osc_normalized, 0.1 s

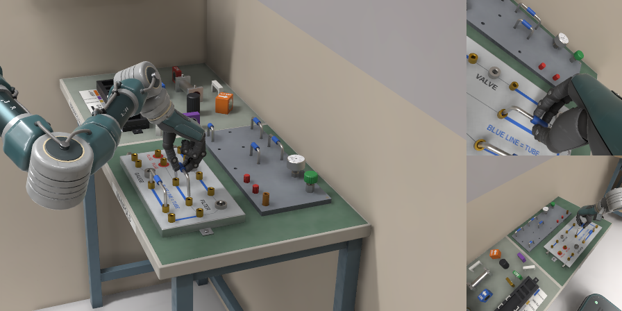R 481 -209 81, -5 0 -100, 100 -1 -5, 7, tips 15 34 124, 23 56 125, 6 56 125, -10 42 56, -22 41 51. Base. Camera 8 -1581 840, 35 82 -45, 92 -38 2

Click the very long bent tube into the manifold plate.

[-0.002, 0.002, -0.012, 0.003, 0.012, -0.006, 1.00, 0.000, 0.000, 0.000, 0.000, 0.000, 0.000, 0.000, 0.000, 0.000, 0.000, 0.000, 0.000, 0.000, 0.000, 0.000, 0.000, 0.000, 0.000]
